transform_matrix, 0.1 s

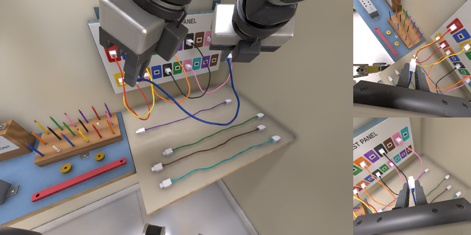R 455 -58 271, 72 2 -70, 4 -100 1, 15. L 330 120 275, 20 46 -87, 96 -26 8, 15. Base. Head 9 46. Camera 119 12 396, 69 11 -71, 15 -99 0
right matrix: 0.695 0.042 0.718 0.455 0.036 -0.999 0.023 -0.058 0.718 0.010 -0.696 0.271; gripper: 0.015
left matrix: 0.190 0.961 0.200 0.330 0.849 -0.263 0.459 0.120 0.494 0.082 -0.866 0.275; gripper: 0.015
base: 0.000 0.000 0.000
head: 0.153 0.796

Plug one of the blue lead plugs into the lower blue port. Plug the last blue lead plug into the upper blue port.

right matrix: 0.684 0.204 0.701 0.468 0.150 -0.979 0.139 -0.010 0.714 0.010 -0.700 0.285; gripper: 0.000
left matrix: 0.297 0.923 0.243 0.344 0.814 -0.378 0.440 0.134 0.499 0.067 -0.864 0.293; gripper: 0.000
head: 0.151 0.793
